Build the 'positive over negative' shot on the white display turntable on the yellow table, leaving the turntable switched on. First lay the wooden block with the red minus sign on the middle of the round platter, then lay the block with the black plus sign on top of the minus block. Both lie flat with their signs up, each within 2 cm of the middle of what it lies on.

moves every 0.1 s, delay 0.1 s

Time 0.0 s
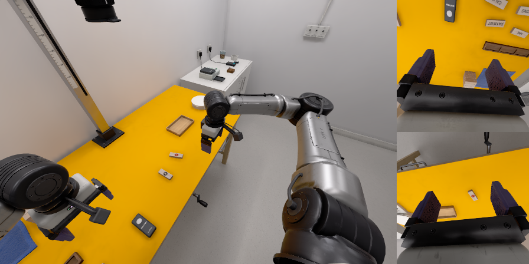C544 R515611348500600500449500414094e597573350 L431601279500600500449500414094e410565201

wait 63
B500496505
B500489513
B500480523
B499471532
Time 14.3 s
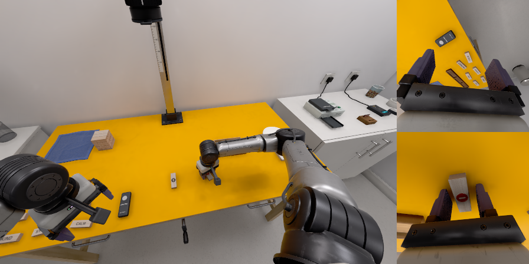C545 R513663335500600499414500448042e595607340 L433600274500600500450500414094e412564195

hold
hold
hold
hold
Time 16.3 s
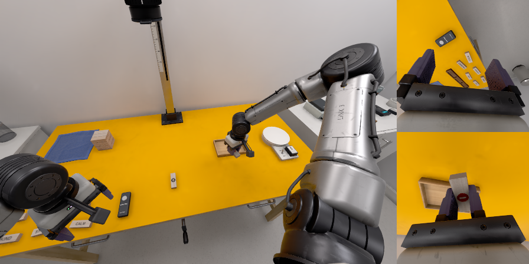C545 R544644359499600499415499447023e596539342 L430603276500600500451500413094e410567198

R546500526
R546500526
R546500526
R546500527
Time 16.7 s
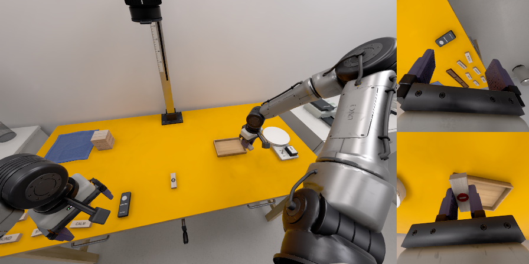C545 R568641367499600499414499448023e605532332 L433600274500600500450500414094e412564195

R546500527
R546501526501500500500
R546501526
R545502526
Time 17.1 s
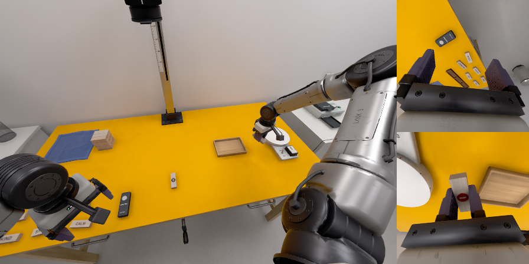C545 R581644381499600500415499448023e608537333 L430603276500600500451500413094e410567198

R545502526
R542503525
R536503521
R526503515
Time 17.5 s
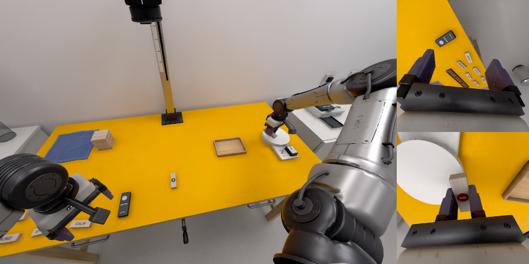C545 R606642389499600500414499449023e617541328 L433600274500600500450500414094e412564195

R514501508
hold
hold
hold
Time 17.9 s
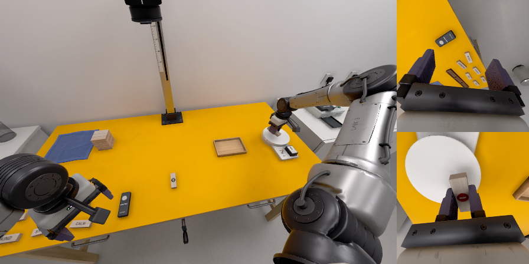C545 R611643392500600500414500448023e618545328 L433600274500600500450500414094e412564195

hold
hold
hold
hold
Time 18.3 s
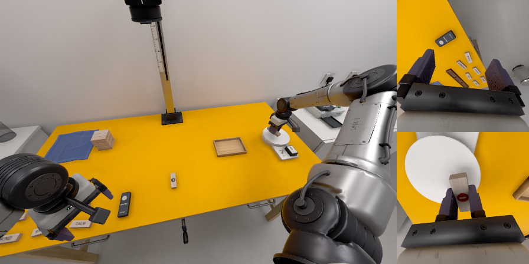C545 R611643391500600500414500448023e618545328 L433600274500600500450500414094e412564195

hold
hold
R511504504
R522509508
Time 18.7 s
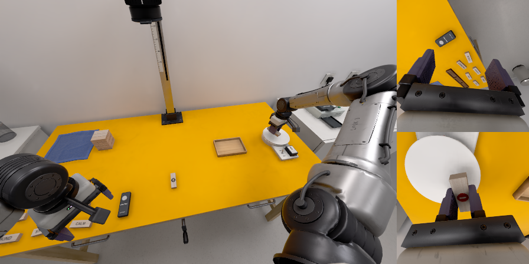C545 R612643392500600500414500448023e618545328 L433600274500600500450500414094e412564195

R522514508
R516516505
R509515502500500499500
R503511501
